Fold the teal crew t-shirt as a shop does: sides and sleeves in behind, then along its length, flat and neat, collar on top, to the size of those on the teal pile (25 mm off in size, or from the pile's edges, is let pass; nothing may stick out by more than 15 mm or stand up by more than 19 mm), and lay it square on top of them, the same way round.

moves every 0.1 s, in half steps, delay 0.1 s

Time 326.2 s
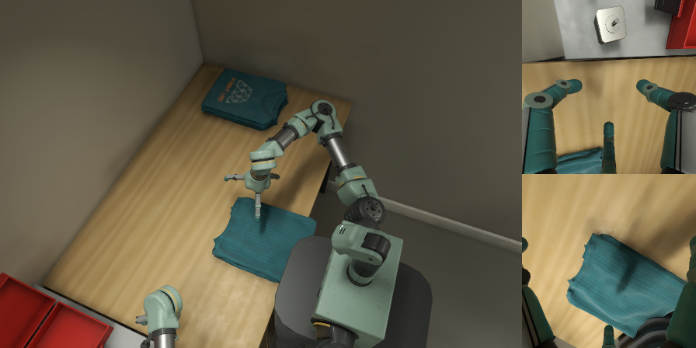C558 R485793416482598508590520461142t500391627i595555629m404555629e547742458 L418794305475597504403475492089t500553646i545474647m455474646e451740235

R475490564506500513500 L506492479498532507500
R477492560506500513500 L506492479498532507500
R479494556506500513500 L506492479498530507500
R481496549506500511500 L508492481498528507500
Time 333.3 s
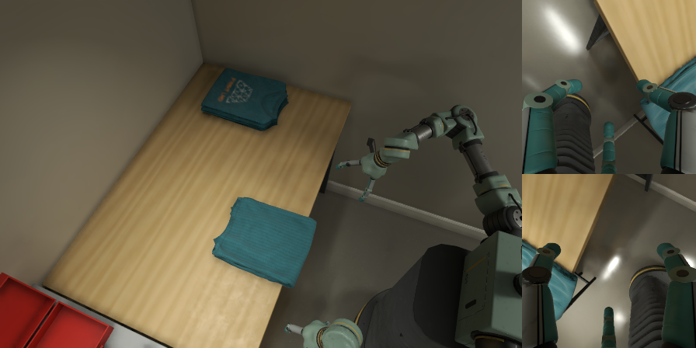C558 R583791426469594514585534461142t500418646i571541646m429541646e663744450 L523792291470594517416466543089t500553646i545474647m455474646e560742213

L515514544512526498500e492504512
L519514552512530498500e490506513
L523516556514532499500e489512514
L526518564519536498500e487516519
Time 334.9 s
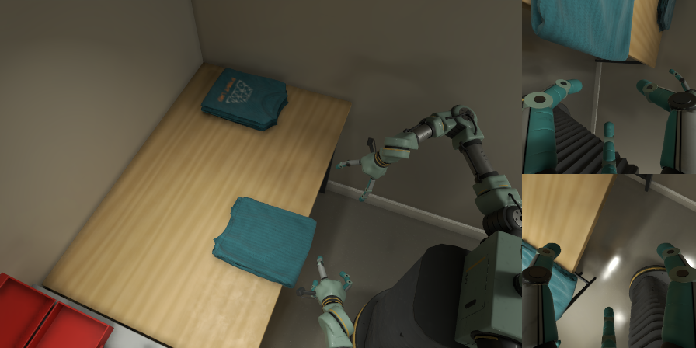C558 R583791426469594514585534461142t500418646i571541646m429541646e663744450 L546796342507558581463426557089t500553646i545474647m455474646e552753225

L520462566556504506500e489542524
L511460558558496507500e490546526
L498460551556490509500e491550528
L490464542553482508500e493554526
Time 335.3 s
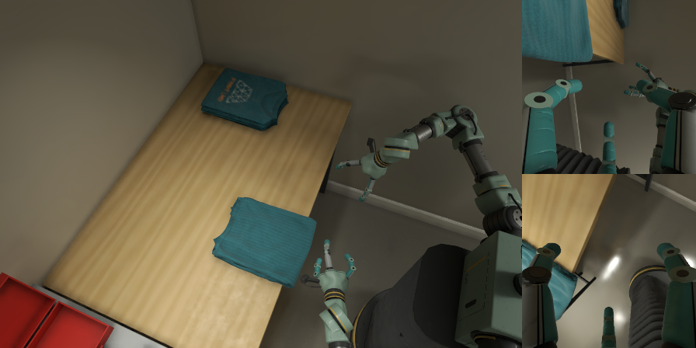C558 R583791426469594514585534461142t500418646i571541646m429541646e663744450 L549789354509530595468411531089t500553646i545474647m455474646e550759229

L480466532549476509500e496556529
L471476521545468508500e497556525
L465482511539462507500e499554524
L466486499534458501500
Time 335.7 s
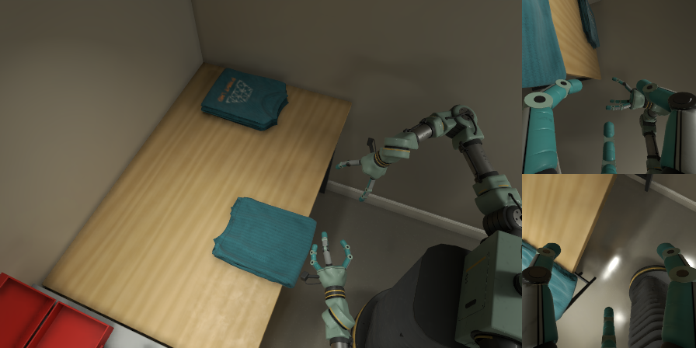C558 R583791426469594514585534461142t500418646i571541646m429541646e663744450 L546783361496501600471404500089t500553646i545474647m455474646e549767233

L467494488529456497500
L468502480523454494500
L466516471516452492500
L467526465509450492500e506546513
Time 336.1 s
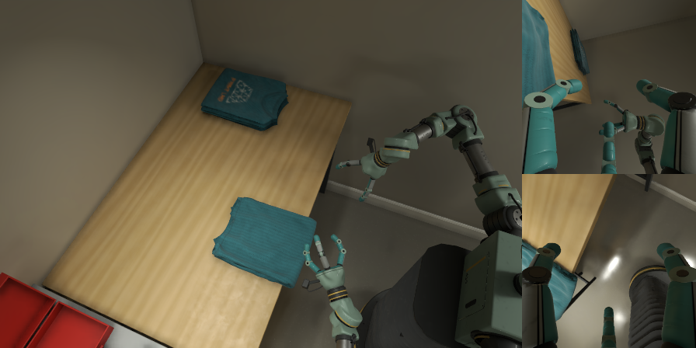C558 R583791426469594514585534461142t500418646i571541646m429541646e663744450 L539782360472484595474407476089t500553646i545474647m455474646e549775236

L469536458501450492500e506540513
L473544455495452494500e507538512
L478550451489454493500e509538511
L482554450485456494500e509538508
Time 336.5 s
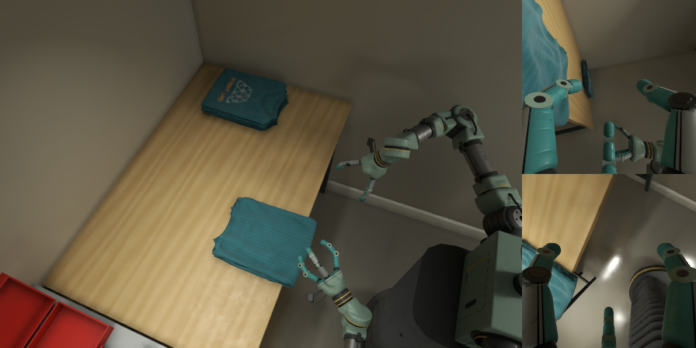C558 R583791426469594514585534461142t500418646i571541646m429541646e663744450 L532788353445484582477408467089t500553646i545474647m455474646e550783237

L488556448479458494500e510538510
L494556448476460496500e509536508
L498554450473464496500e509532511
L502552452472468497500e509530508
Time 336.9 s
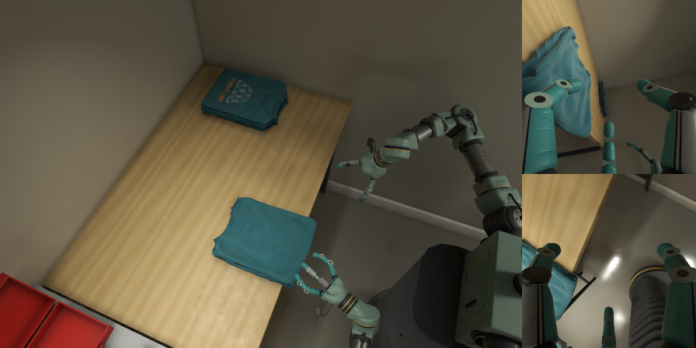C558 R583791426469594514585534461142t500418646i571541646m429541646e663744450 L529798344426494567482406472089t500553646i545474647m455474646e552789238

L505550452472472497500e509528505
L509544454470476498500e509526505
L513540459472480497500e509524505
L514534463473482499500e508522507
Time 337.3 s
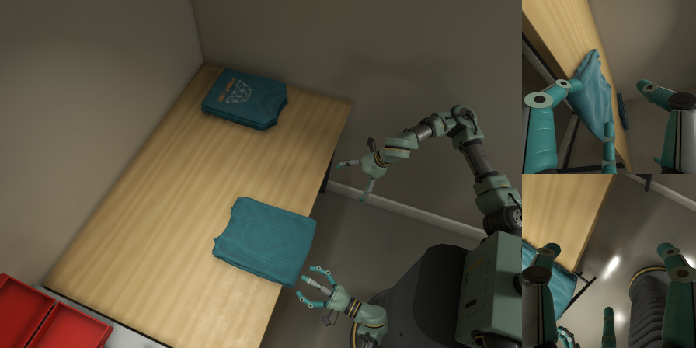C558 R583791426469594514585534461142t500418646i571541646m429541646e663744450 L529807336416505554484402485089t500553646i545474647m455474646e554794239

L512530467476486499500
L513524471479488499500
L511520476482490500500
L509514480484492500500
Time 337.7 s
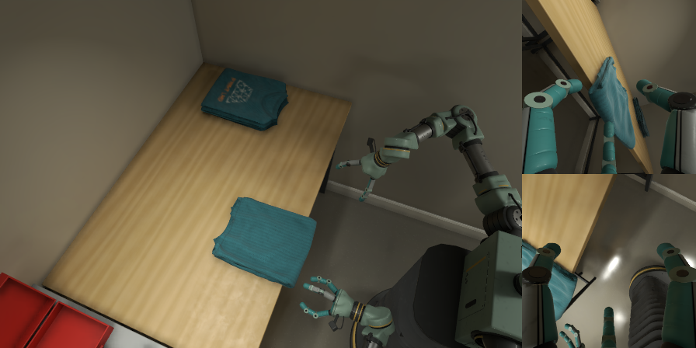C558 R583791426469594514585534461142t500418646i571541646m429541646e663744450 L531813330412513545484401499089t500553646i545474647m455474646e556797240

L507510484487494500500
L506506488
L505504493494498499500e497496505
Le495494504
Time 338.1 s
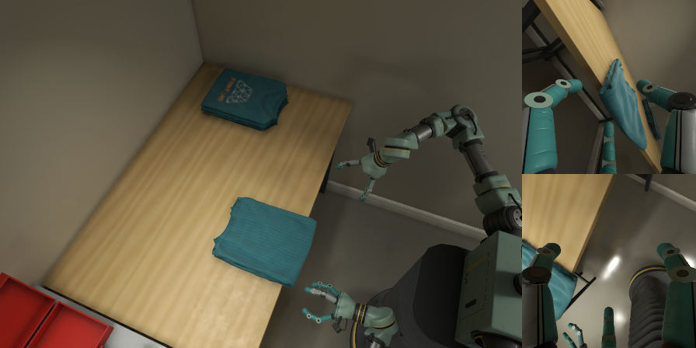C558 R583791426469594514585534461142t500418646i571541646m429541646e663744450 L532816327410517540484401506089t500553646i545474647m455474646e557800240

hold
hold
hold
R499498496500498500500
R498500491498496501500
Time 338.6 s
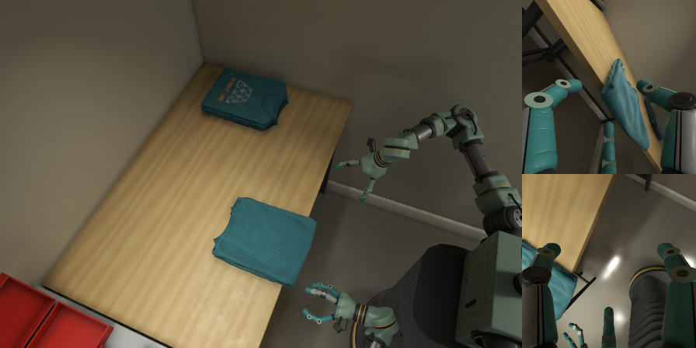C558 R583791426469594514585534461142t500418646i571541646m429541646e663744450 L533816327410518539484402507089t500553646i545474647m455474646e556799240

R494502487498492501500
R492504481497488503500
R487506474495484504500
R484508464494480505500e489504499
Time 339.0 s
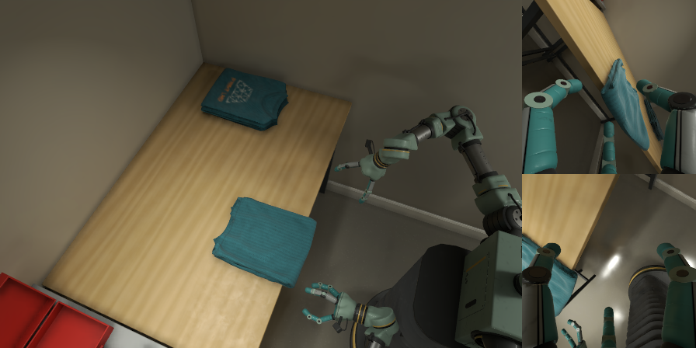C558 R581792424467594511587534465142t500418646i571541646m429541646e663745450 L533816327410518539484402507089t500553646i545474647m455474646e556799240

R480510457492476506500e489504499
R478512451489472509500e487502497
R476514445488470510500e486512499
R474514436486466511500e483512498
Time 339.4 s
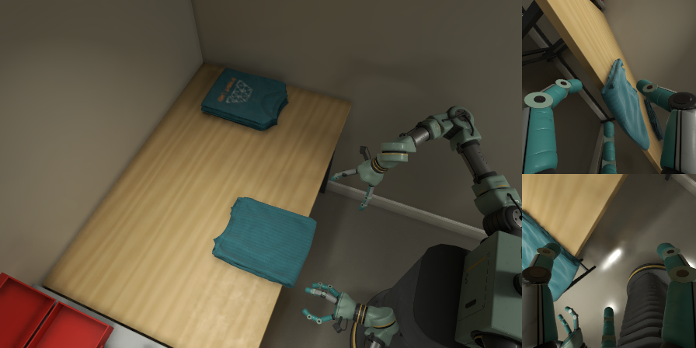C558 R578794417463593502590536476142t500418646i571541646m429541646e661746450 L533816327410518539484402507089t500553646i545474647m455474646e556800240

R473512429483464514500e479516496
R471510420481462515500e480514498
R473508413478462518500e480520498
R473504406476462522500e479516496
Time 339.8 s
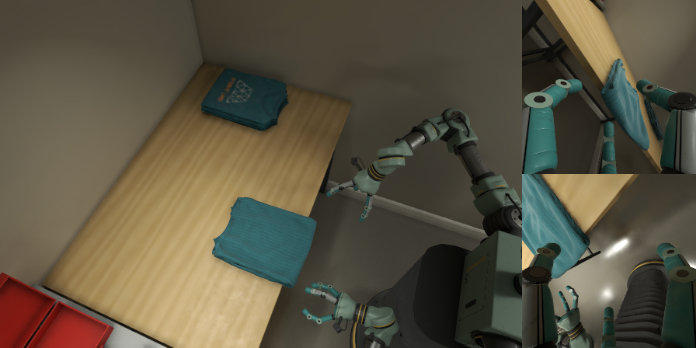C558 R573797404458589484591541491142t500418646i571541646m429541646e658748450 L533816327410518539484402507089t500553646i545474647m455474646e556800240

R475500402472462523500e479520496
R477494398470462527500e479524496
R478488397467464529500e478522495
R480480395466468531500e479524496
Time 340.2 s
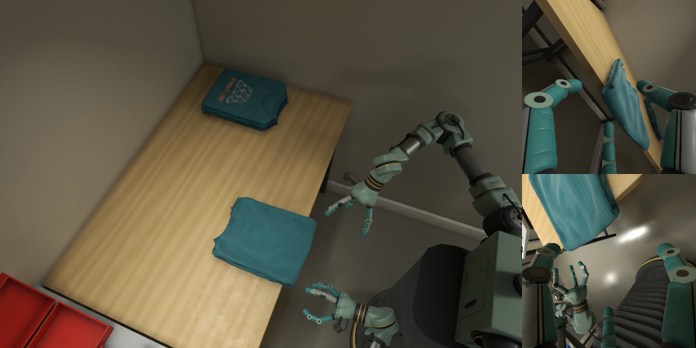C558 R568797387453579461585553504142t500418646i571541646m429541646e655751449 L533816327410518539484402507089t500553646i545474647m455474646e556800240

R481474397462472533500e478528495
R479466401461476534500e474532493
R478458407458480537500e477532493 Le498494501
R478452415456486538500e474532493
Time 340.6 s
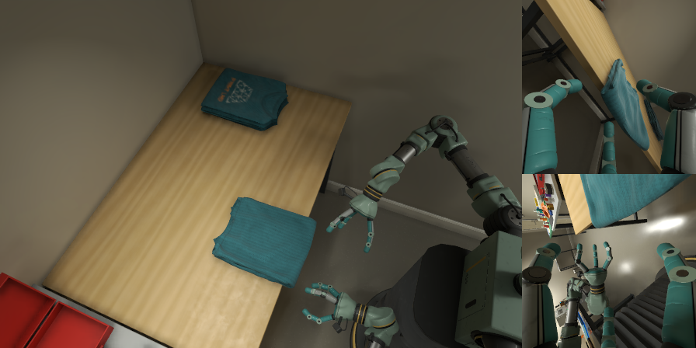C558 R564792369448558437572569504142t500418646i571541646m429541646e651754448 L533816326410518539484402507089t500553646i545474647m455474646e556799240

R478448425456492538500e475534492
R475446438456500538500e478540492
R472442450459506538500e478540492
R469442466459514538500
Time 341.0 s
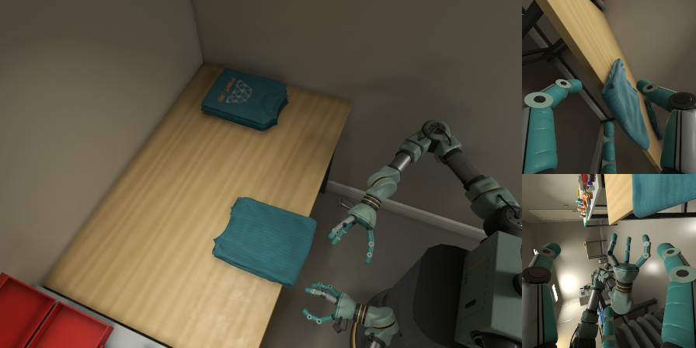C558 R559783356442528424556582488142t500418646i571541646m429541646e647759447 L533816326410518539484402507089t500553646i545474647m455474646e556800240

R470448478459520536500e480542491
R467452494462526533500e481548490
R465460508464532529500
R464470522469538525500
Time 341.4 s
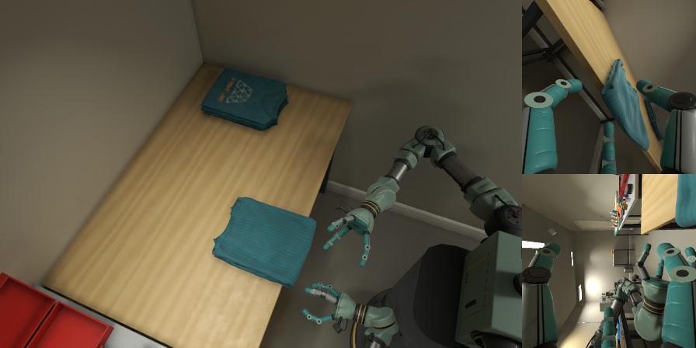C558 R553773354430498428535586463142t500418646i571541646m429541646e644765445 L533816326410518539484402507089t500553646i545474647m455474646e556799240

R466482531474542521500
R467492542478546518500
R471504547484550513500
R475516551488552507500
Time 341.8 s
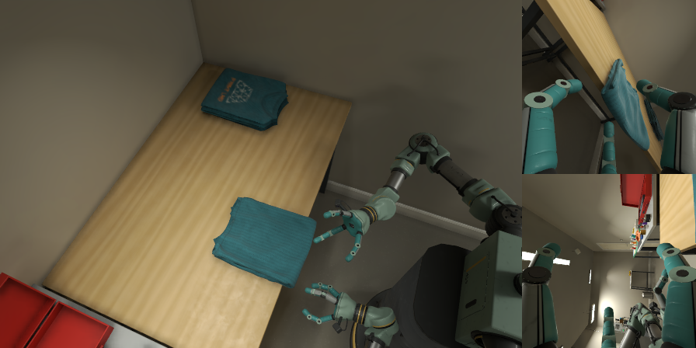C558 R547770360417479449513582444142t500418646i571541646m429541646e641771443 L533816326410518539484402507089t500553646i545474647m455474646e556799240

R479526553494552502500 L502496499
R484536554497552497500e481536482
R492544553504552492500e481532482
R501552548507550487500e482534481
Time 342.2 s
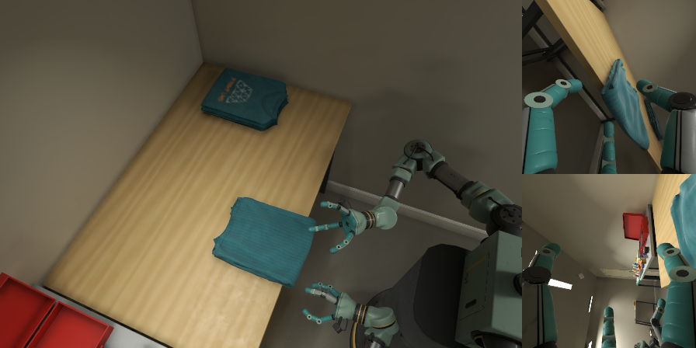C558 R542775370406476477495579440142t500418646i571541646m429541646e638778441 L533816326410518539484402507089t500553646i545474647m455474646e556799240

R507556543512548483500e482532481
R512558540516546479500e482530481
R518560535521542478500e482528481
R521560529524538475500e485530481
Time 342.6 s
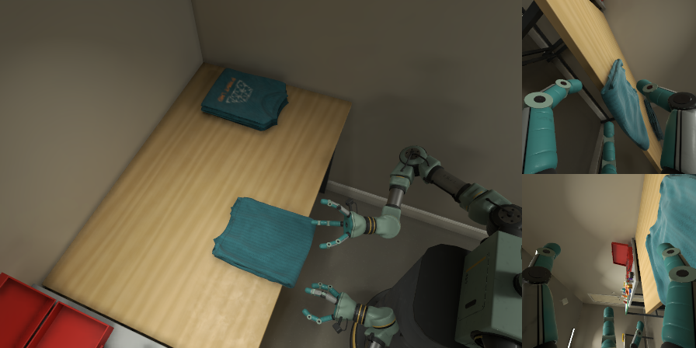C558 R543785378401487503487585448142t500418646i571541646m429541646e636783438 L533816326410518539484402507089t500553646i545474647m455474646e556799240

R526558525525532474500e488526482
R528554521525528474500e488524482
R529550517525526474500e487522484
R529546513525522474500e487522484
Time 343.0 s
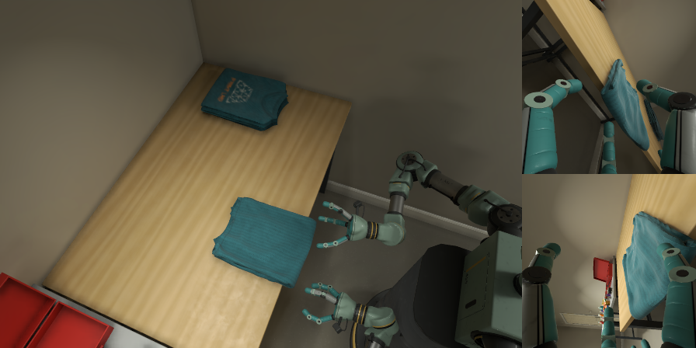C558 R547796384402500521492593463142t500418646i571541646m429541646e634788435 L532816326410518539484402507089t500553646i545474647m455474646e556799240

R529538510525518474500e490520485
R528534509524516475500e491518486
R526528507524512478500e493514488
R524524504522510480500e491512489
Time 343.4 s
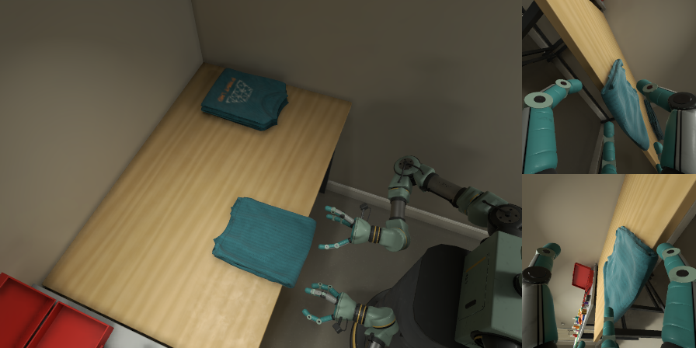C558 R552803386406510532503597478142t500418646i571541646m429541646e632792432 L532816326410518539484402507089t500553646i545474647m455474646e556799240

R521522504520508484500e494510492
R520516502517506486500
R516512500514504489500
R513508500510504490500
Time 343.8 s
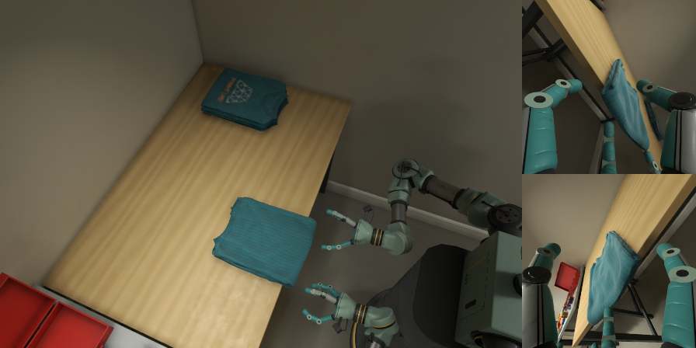C558 R555807387409515537512599489142t500418646i571541646m429541646e631794431 L532816326410518539484402507089t500553646i545474647m455474646e556799240

R508504501508502494500
hold
R503498500502500499500
hold
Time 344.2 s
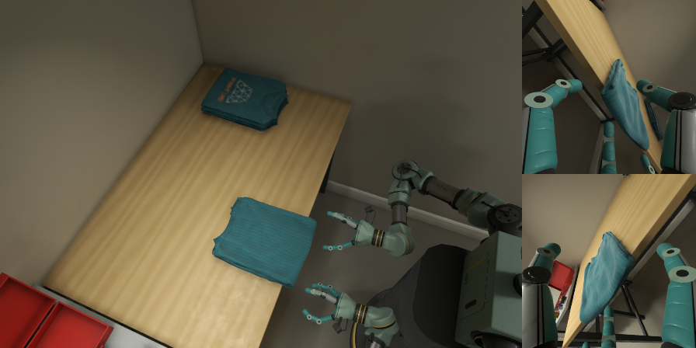C558 R556809387410517539516599493142t500418646i571541646m429541646e631795430 L532816326410518539484402507089t500553646i545474647m455474646e556799240

R502498499
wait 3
R502504496t500504500i496498500m504498500 L504500505
R502510493t500512500i489494500m511494500 L507504512
R501516492t500512500i489494500m511494500 L509508518
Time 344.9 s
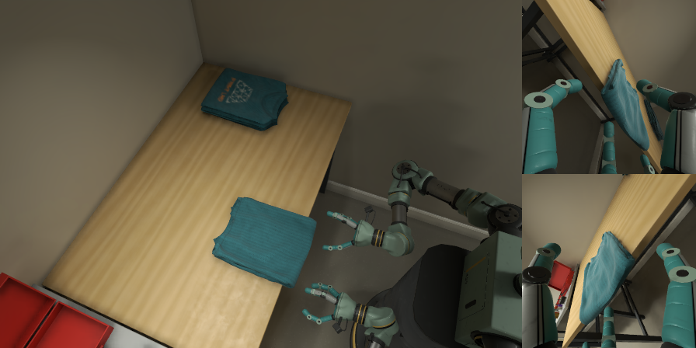C558 R556809387410518539516598493142t500419646i570540646m430540646e631795430 L533816326410518539484402507089t500553646i545474647m455474646e556799240

R500520490t500510500i489494500m511494500 L512510521
R498522488t500507500i489494500m511494500 L510510522
R498524488t500505500i489494500m511494500 L509510524501500502500
R498526488t500505500i490494500m510494500 L510510525
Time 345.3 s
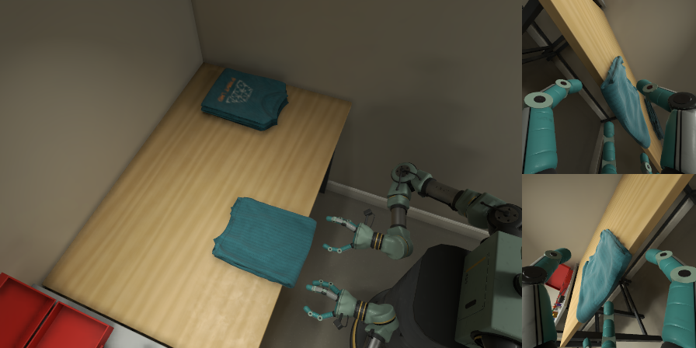C558 R556812385410518539516598493114t500433647i555532646m444532647e631798428 L534818330410518539484402507089t500553646i545474647m455474646e557802244

R498526488t500506500i495497500m505497500 L510512525
R497524490t500508500i497498500m504498500e490506488 L507512525
R495522491t500509500m502499500 L505510525
R494522492t500505500i489494499m511494499 L502510524
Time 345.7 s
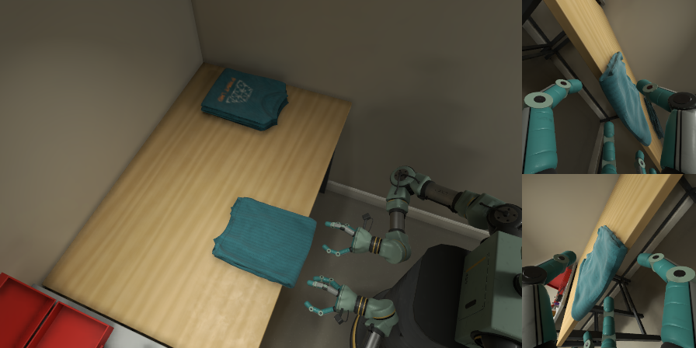C558 R555817384410518539516598493095t500441647i547527646m453527646e630800426 L535821334410517539484401507089t500553646i545474647m455474646e558805249

R492520493t500500501i499499500m501500500 L502508524
R491518495t500501500i498499500m501499500 L499508521
R489516496t500502500i504502501m495503501 L496506521
R487514497 L494506521
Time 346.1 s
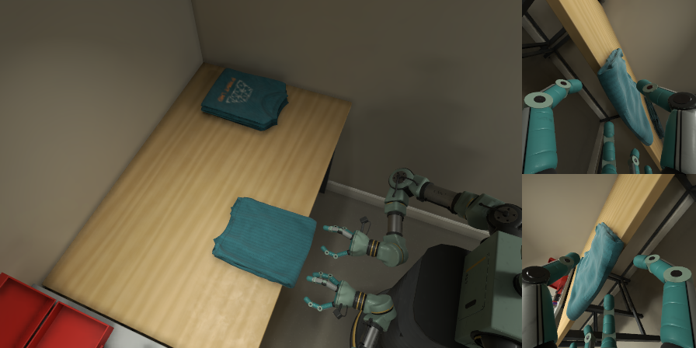C558 R554821382410517539516598493086t500445647i543525646m458525646e629801425 L535823338410517539484401507089t500553646i545474647m455474646e558807253

R487510500m498501500 L490504519
R486508501 L488502517
R484506503 L487502516
R483504504 L484500515
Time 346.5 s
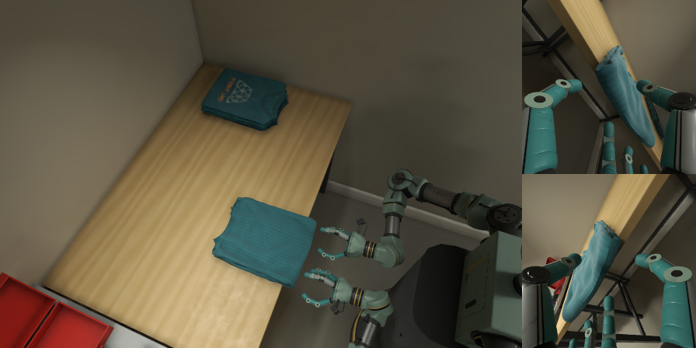C558 R551824382410518539516598493088t500447647i545526647m455526647e628801424 L533824342410517539484401507089t500553646i545474647m455474646e558806255

R481502505 L481500515
R478500508 L479498515e487480513
R476500509 L477498513e487478513
R476498509 L476498512
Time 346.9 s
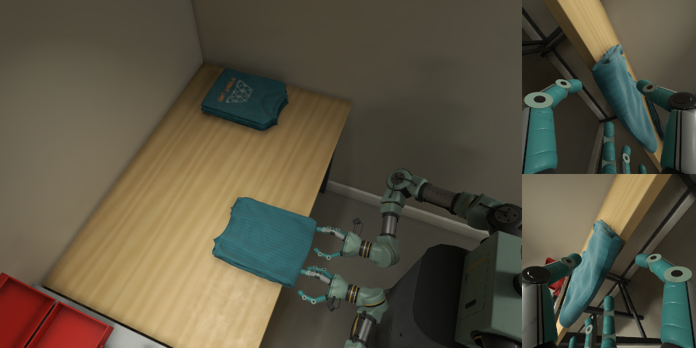C558 R547825383410517539516598493088t500447647i545526647m455526647e626800424 L530824345410517539484401507089t500553646i545474647m455474646e556805258

R476496509 L478500510
R476496509 L478498510
R476496512 L478496510
R478496510e485480497 L478496510
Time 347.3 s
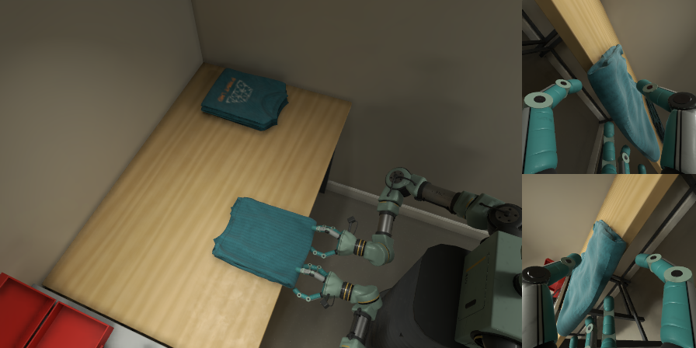C558 R543825385410517539516598493088t500447647i545526647m455526647e624797424 L526825347410517539484401507089t500553646i545474647m455474646e555802259

R478494510e485480497 L479496509
R481496508e485482497 L481496508
R484496508 L485496507
R490496503500500500500
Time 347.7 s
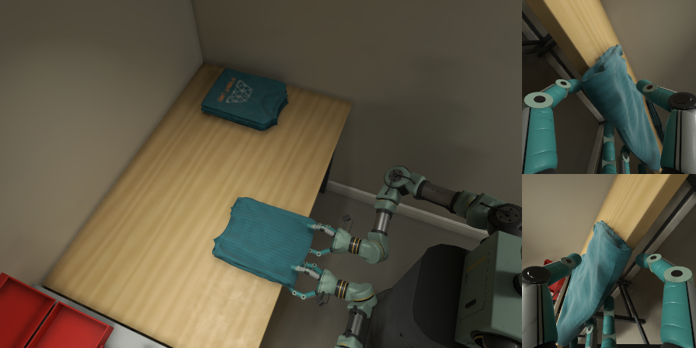C558 R539825387410517539516598493088t500447647i545526647m455526647e622794424 L522824349410517539484401507089t500553646i545474647m455474646e554800260

hold
hold
hold
hold
hold
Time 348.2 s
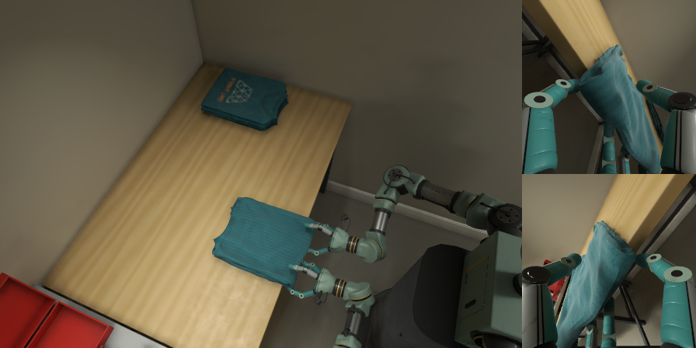C558 R537825388410517539516598493088t500447647i545526647m455526647e622793424 L520824349410517539484401507089t500553646i545474647m455474646e553799261

Rt500504500i497498500m504498500 Lt500495500i496502500m504502500
Rt500505500i496498500 Li495502500m504503500
Rt500505500m504497500 Lt500495500m504503500
Rt500505500i496498500m504497500 Lt500495500i496502500m504503500
Rt500505500i496498500m504497500 Lt500495500i496503500m504503500
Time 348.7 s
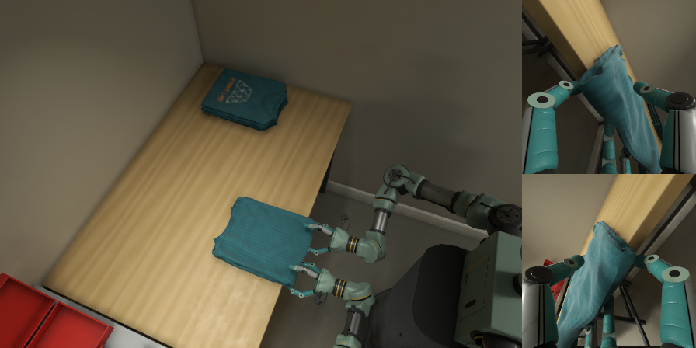C558 R537825388410517539516598493079t500452647i541524647m459524647e622793424 L520824349410517539484401507079t500547646i541476647m459476646e553799261

Rt500505500i496497500m504498500 Lt500495500i496503500m504502500
Rt500505500i495497500m505498500 Lt500495500i496502500m504502500
Rt500505500i495497500m505498500 Lt500495500i496502500m504502500
Rt500505500i495497500m504498500 Lt500495500i496502500m504502500
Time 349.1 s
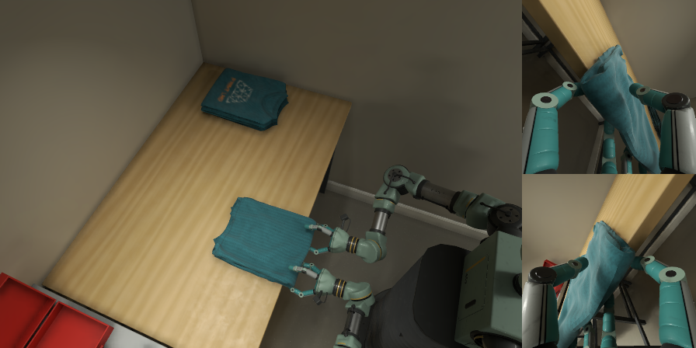C558 R537825388410517539516598493067t500458647i536521647m464521647e622793424 L520824349410517539484401507068t500541646i537479647m463479646e553799261

Rt500505500i495497500m504497500 Lt500495500i496502500m504502500
Rt500506500i495497500m504497500 Lt500495500i496503500m504502500
Rt500506500i495497500m505497500 Lt500495500i496503500m504502500
Rt500506500i495497500m505497500 Lt500495500i495503500m504502500
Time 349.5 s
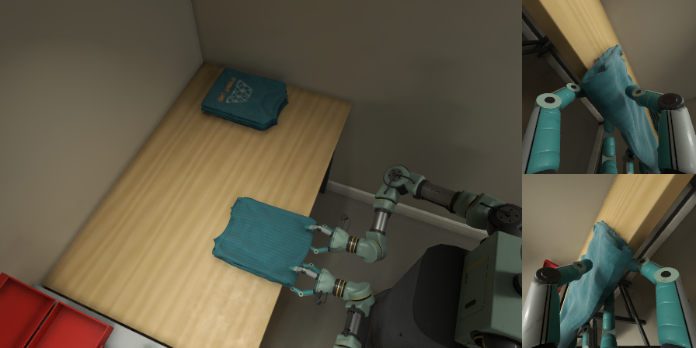C558 R537825388410517539516598493055t500465647i531517647m468518647e622793424 L520824349410517539484401507057t500535646i532481647m467481646e553799261

Rt500506500i495497500m505497500 Lt500496500i495502500m504502500
Rt500506500i494497500m505497500 Lt500496500i495502500m504502500
Rt500506500i494497500m505497500 Lt500496500i495502500m504502500
Rt500506500i494497500m505497500 Lt500496500i496503500m504503500
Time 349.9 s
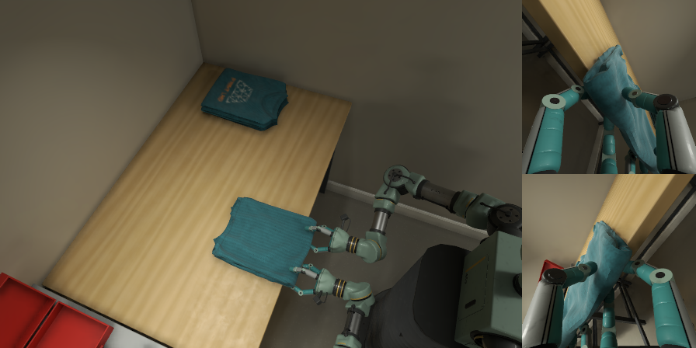C558 R537825388410517539516598493040t500473647i524514647m474515647e622793424 L520824349410517539484401507046t500529646i527484647m472483646e553799261

Rt500506500i494497500m505497500 Lt500496500i496503500m504503500
Rt500506500i494497500m505497500 Lt500496500i496503500m504503500
Rt500506500i494496500m505497500 Lt500496500i495503500m504502500
Rt500506499i494496499m505497499 Lt500496500i495503500m504502500
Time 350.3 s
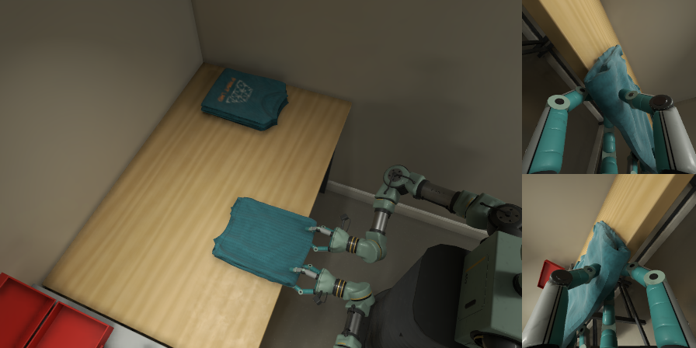C558 R537825388410517539516598493027t500480647i518511647m479512647e622793424 L520824349410517539484401507035t500524646i522487647m476486646e553799261

Rt500506499i494496499m505497499 Lt500496500i495503500m504502500
Rt500506500i494496499m505497500 Lt500496500i495503500m504502500
Rt500505500i495497500 Lt500495500i495503500m504503500
Rt500506500i495497500m505497500 Lt500495500i495503500m504503500
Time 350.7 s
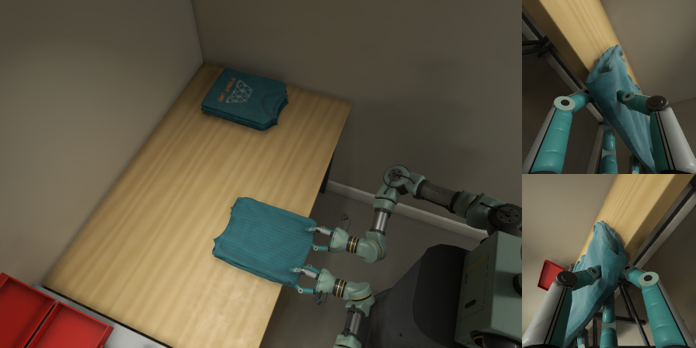C558 R537825388410517539516598493016t500485648i512507647m484509647e622793424 L520824349410517539484401507025t500519646i517490647m481489647e553799261

Ri494496499m506496499 Lt500495500i495503499m504503500
Rt500503498i493495498m507496499 Lt500495500i494503499m504503500
Rt500502498i492494498m507496499 Lt500495500m505503500
Ri496497498m507495499 Lt500494500i495503500m505503500
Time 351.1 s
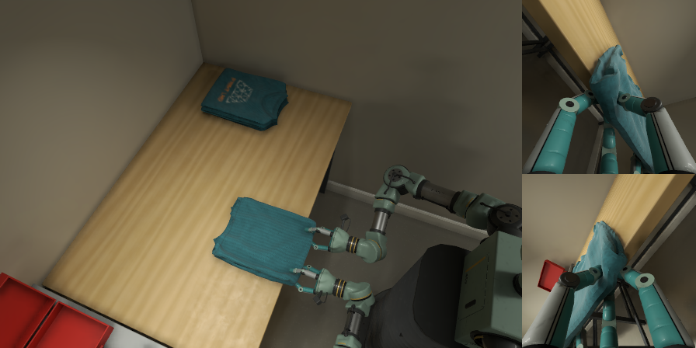C558 R537824388410517539516598493012t500485648i510507649m487508648e622793424 L520824349410517539484401507015t500515647i512493647m484491647e553799261

Rm508495498 Lt500493499i495504499m506503499
Rm508495498 Lt500497499i494505499m507504499
Rt500506497i493495496m507496496 Li497503498m507505498
Rt500511495i487491493m513492492 Lt500495498i495504498m504503498
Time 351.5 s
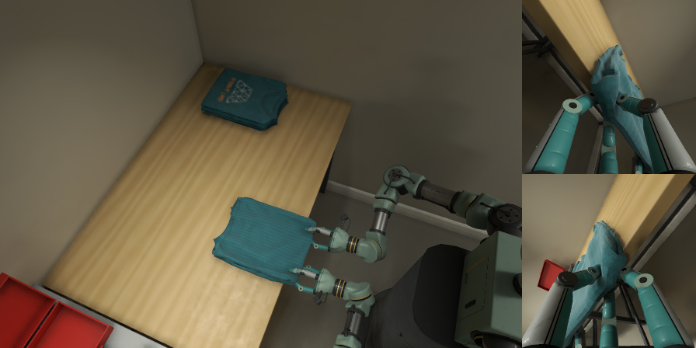C558 R537825387410517539516598493010t500484648i509506648m490506649e622793424 L520824349410517539484401507012t500514649i511493649m487492649e553799261

Rt500516492i481488488m518489487 Lt500489495i490507494m510506494
Rt500517492i480488487m520488487 Lt500484493i484510490m515509490
Lt500481491i480513487m519512488
Lt500482491
Li485513489m513511491
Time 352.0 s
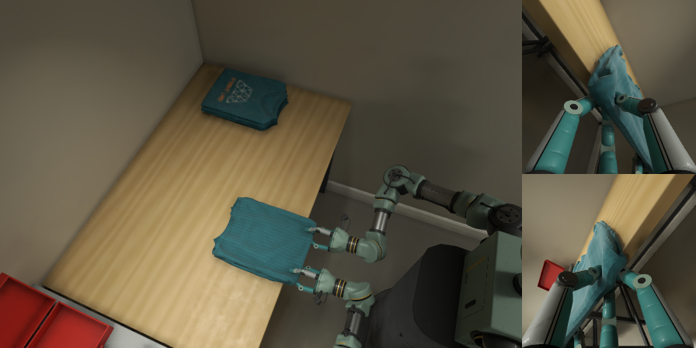C558 R537824387410517539516598493006t500485648i507505647m491506648e622793424 L520824349410517539484401507005t500512648i505492646m494493645e553799261

hold
Li486513489
hold
R501496502 L500496500
hold
hold
R502496499
hold
L502496499
R502496499
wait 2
R501496502 L502496499
hold
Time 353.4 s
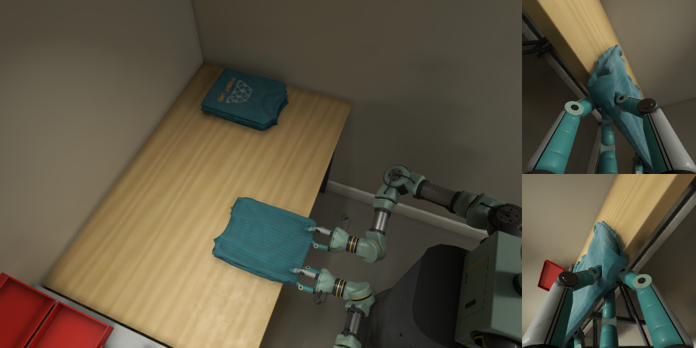C558 R537824388410517539516598493006t500485648i507505647m491506648e622793424 L520824349410517539484401507004t500512648i505492646m494493645e553799261

R501496502 L500496500
R502496499 L500496500
R502494499
L502496499
hold
L502494499
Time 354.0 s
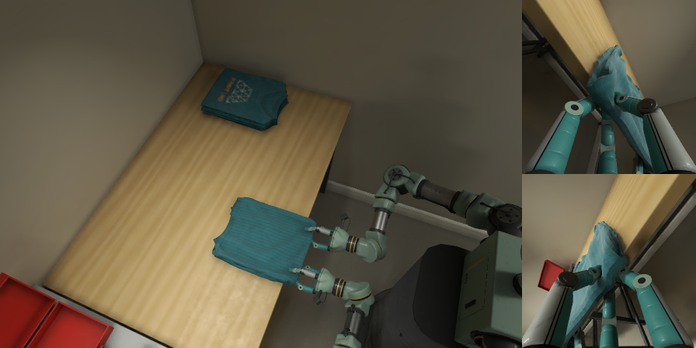C558 R537824388410517539516598493006t500485648i507505647m491506648e621793424 L520824349410517539484401507004t500512648i505492646m494493645e553799261

hold
R500496500
hold
hold
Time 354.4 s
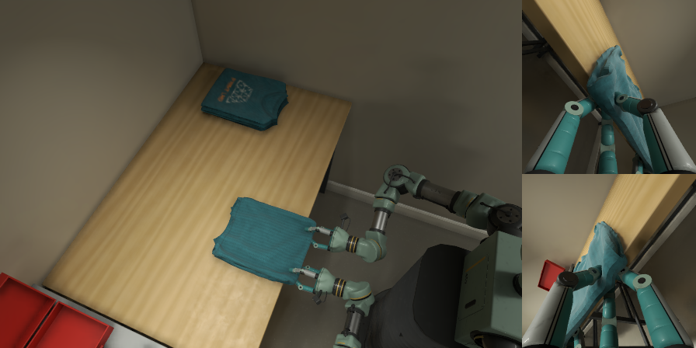C558 R537824388410517539516598493006t500485648i507505647m491506648e621793424 L520823349410517539484401507004t500512648i505492646m494493645e553799261

hold
R503496500 L500496500
hold
hold
R500496500 L502496499
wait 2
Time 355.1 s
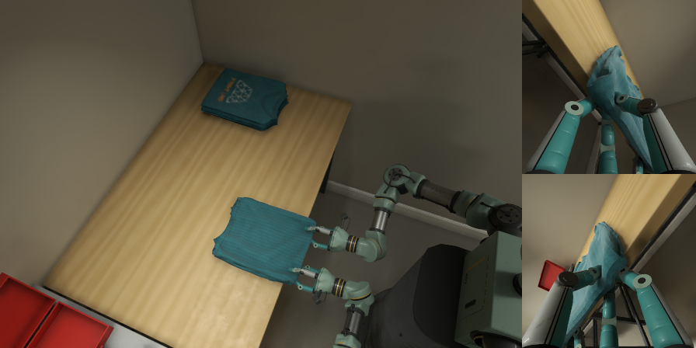C558 R537823388410517539516598493006t500485648i507505647m491506648e621792424 L520823350410517539484401507004t500512648i505492646m494493645e553798261

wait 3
R503490500 L502490499
R501484502 L499484498
R501476502501502502500 L499476498
R500472500 L499474498
